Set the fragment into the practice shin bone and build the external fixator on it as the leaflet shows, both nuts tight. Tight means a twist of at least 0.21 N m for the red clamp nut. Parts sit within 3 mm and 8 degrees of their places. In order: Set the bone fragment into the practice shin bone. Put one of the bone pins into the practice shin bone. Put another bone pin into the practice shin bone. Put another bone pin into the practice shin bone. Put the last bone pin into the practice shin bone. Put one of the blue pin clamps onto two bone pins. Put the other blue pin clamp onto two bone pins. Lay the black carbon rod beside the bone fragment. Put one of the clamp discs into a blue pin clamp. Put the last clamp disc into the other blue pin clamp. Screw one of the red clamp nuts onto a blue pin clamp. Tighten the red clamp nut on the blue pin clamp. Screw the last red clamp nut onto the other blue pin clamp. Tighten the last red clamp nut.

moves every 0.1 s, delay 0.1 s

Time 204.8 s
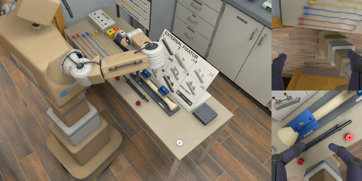C555 R503773466509599507486508401043t500470646i500530647e519682419 L393722552500600500573500431126t500575646i500426647e339643558

R489525491508540500500t500507498i500490497
R492521494508537500500t500505500i500495500
R494515496507532500500t500504500
R496509497506525500500t500500501i500500501
R498504498504515500500t500508498i500488497e501501502
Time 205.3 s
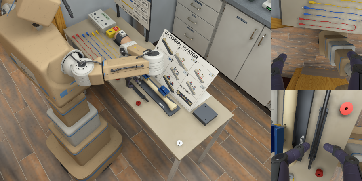C555 R499785463516598512432519429027t500478646i500522646e519691420 L393722552500600500573500431126t500575646i500426647e339643558

R499500499502505500500t500500501i500499500e500498501
Rt500506499i500491498
Rt500497501i500504501
hold
R500501500
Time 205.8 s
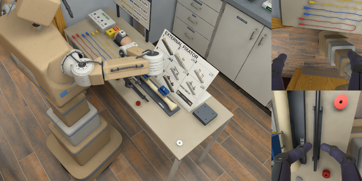C555 R498786462517598514423522440019t500481646i500517645e519692420 L393722552500600500573500431126t500575646i500426647e339643557

R501505500
R502511500i500501501
R503516501
R503519502
R502517502
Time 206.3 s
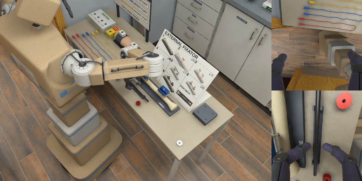C555 R500791463517598513423522440025t500479646i500520647e519695420 L393722552500600500573500431126t500575646i500426647e339643557

R502513501
R501508500t500505500i500494500
hold
R499500499t500505500i500494500
Rt500505500i500494500
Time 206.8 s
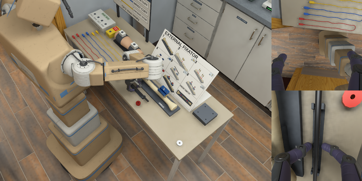C555 R501797464517598513423522440017t500483646i500517647e519700420 L393722552500600500573500431126t500575646i500426647e339643557

Rt500505500i500494500
Rt500505500i500494500
Rt500499500i500494500
Rt500506498i500491496
Rt500512494i500483491
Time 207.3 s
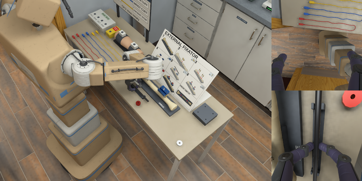C555 R501797464517598514423522440008t500486647i500510648e519700420 L393722552500600500573500431126t500575646i500426647e339643557

Rt500519491i500477486
Ri500478488
Ri500477488
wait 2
R499492500
R500484500
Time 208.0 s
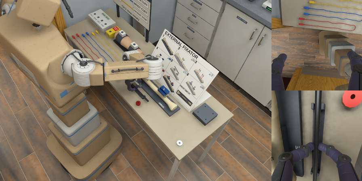C555 R501796464517598514423522440005t500488646i500509646e519699420 L393722552500600500573500431126t500575646i500426647e339643557

R503475499499501501500
R506469498497500503500
R510459497496500505500
R515452497496500505500
R524455495495500505500e501468483
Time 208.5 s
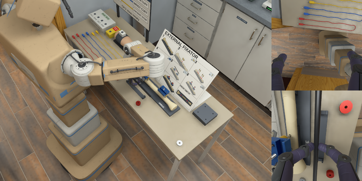C555 R504781463512599510422516440005t500488646i500509646e520690417 L393722552500600500573500431126t500575646i500426647e339643557

R534462493495500506500e498468485
R540476492495500506500e498479489
R541489492496499506500e499492494
R532496493497499505500
R521498496497500503500
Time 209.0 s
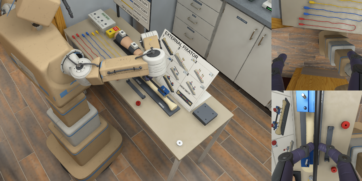C555 R524768459500600502422501438005t500488646i500509646e520678409 L393722552500600500573500431126t500575646i500426647e339643558

R509498498
hold
hold
hold
R498503498
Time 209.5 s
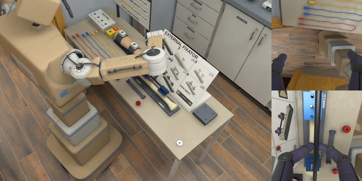C555 R527768459500600500421500438005t500488646i500509646e520678410 L393722552500600500573500431126t500575646i500426647e339643558

R497507498
R498511499
R499511500
R499510499
R499508499
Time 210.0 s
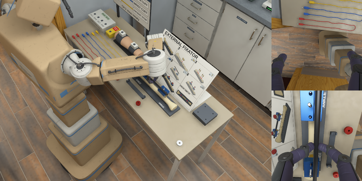C555 R526773459500600500421500438005t500488646i500509646e520680410 L393722552500600500573500431126t500575646i500426647e339643558

R499506500
R499505500
R499503500
R499501500
R499500500
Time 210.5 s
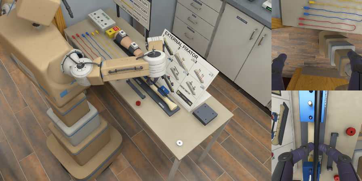C555 R527777459500600500421500438005t500488646i500509646e520682411 L393722552500600500573500431126t500575646i500426647e339643558

hold
R499499499
hold
Rt500513495i500483492
Rt500504499i500494498
Rt500499500i500501500
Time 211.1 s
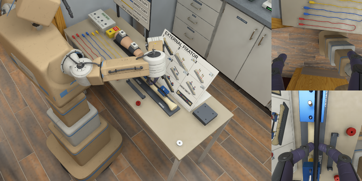C555 R527777459500600500421500438005t500488646i500509646e520683411 L393722552500600500573500431126t500575646i500426647e339643558

Rt500497500i500503500
Rt500495500i500504500
Rt500493500i500508500
Rt500497500i500506500
hold
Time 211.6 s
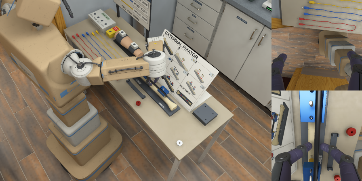C555 R527777459500600500421500438020t500481646i500517647e520683411 L393722552500600500573500431126t500575646i500426647e339643558

Ri500501500
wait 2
Rt500497501i500503501
Rt500484505i500516504
Rt500468505i500536504
Rt500455500i500548500
Rt500462496i500541496
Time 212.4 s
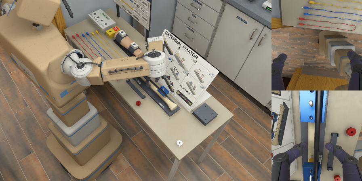C555 R527777459500600500421500438066t500458651i500541652e520683411 L393722552500600500573500431126t500575646i500426647e339643558

hold
Rt500488497
Rt500494498
hold
R499495500t500500499
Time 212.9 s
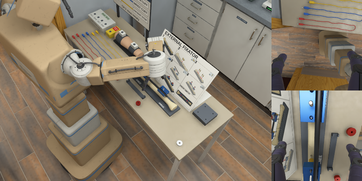C555 R527777459500600500421500438126t500425646i500573647e520683411 L393722552500600500573500431126t500575646i500426647e339643558

R499488500t500501500
R501484493
R505483483
R511486469
R516492455
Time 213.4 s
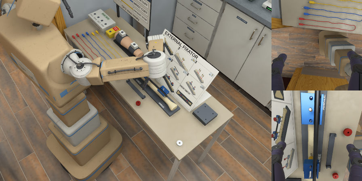C555 R528771456500600500421500438126t500425646i500574647e520680407 L393722553500600500573500431126t500575646i500426647e339643558

R520496448t500512500i500488500
R521498446
R521499444t500511500i500490499e490502460
R520499446t500507500i500491499
R519501447t500506500i500490500
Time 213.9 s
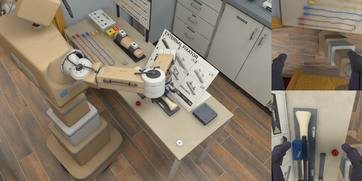C555 R539770429499600501421500438108t500437646i500562647e517681384 L393722552500600500573500431126t500575646i500426647e339643558

R519504447t500506500i500489500
R519511449t500506500i500489500
R518519451t500507500i500489497
R518524453t500507500i500489493
R517527454t500507500i500488487
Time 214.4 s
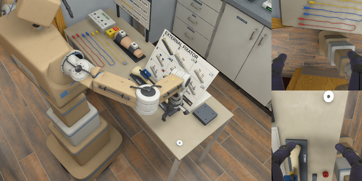C555 R550775401499600501421500438082t500447646i500546646e511687370 L393722552500600500573500431126t500575646i500426647e339644557

R517528456t500508497i500488486
R516527457t500508494i500491491
R513522465t500508491i500497496e504512510
R510515475t500510488i500498499e504514509
R505508486t500510494i500497499e503509507
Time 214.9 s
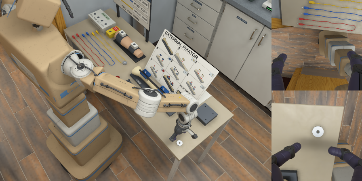C555 R559790378499600500421499438053t500460641i500530631e512692371 L393722552500600500573500431126t500575646i500426647e339643558

R501502496t500505502i500491497
Rt500498502i500500499
Rt500499495i500502501
Rt500501493
Rt500503495i500502501
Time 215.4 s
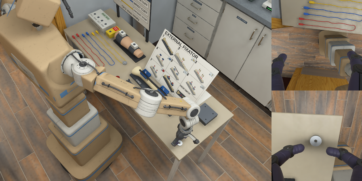C555 R560792375500600500421500438043t500467635i500527630e513695372 L393722552500600500573500431126t500575646i500426647e339643558

Rt500501500i500497499
R498498501t500503500i500492497
Rt500499500i500499499
R498498501t500501499i500503501
hold
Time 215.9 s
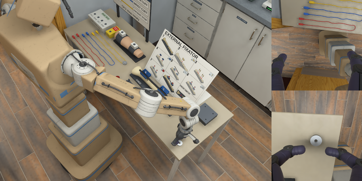C555 R560792375500600500421500438039t500469631i500526629e513695372 L393722552500600500573500431126t500575646i500426647e339643558

hold
R499501500
R499505500i500501500
R498511501
R498516501
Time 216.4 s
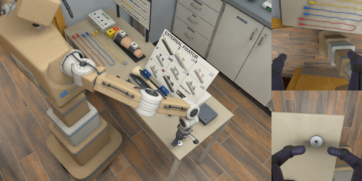C555 R561794375500600500421500438041t500470630i500528631e513695373 L393722552500600500573500431126t500575646i500426647e339643558

R499518501
R499517500
R498513500
R498507500t500506500i500495500
R499502500
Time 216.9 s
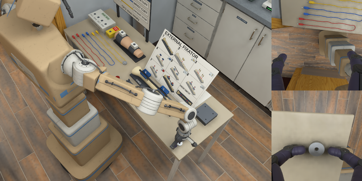C555 R560804375499600500421499438042t500470630i500529630e514701377 L393722552500600500573500431126t500575646i500426647e339643558

hold
Ri500496500
Rt500502501i500496501
Ri500496501
Rt500497501i500496501
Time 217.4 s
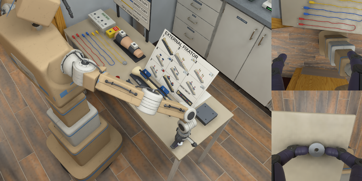C555 R561804376500600500421500438029t500477630i500522630e514701378 L393722552500600500573500431126t500575646i500426647e339643558

Rt500499500i500499500
Rt500502499i500497499
Rt500505498i500495497
Ri500494498
Rt500505499i500493498
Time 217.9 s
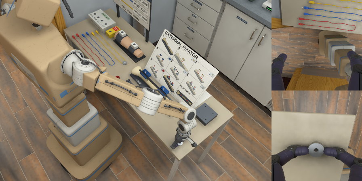C555 R561804375500600500421500438026t500477629i500520629e514701378 L393722552500600500573500431126t500575646i500426647e339643558

hold
hold
Ri500493498
R498498500
R498494500
R497489502
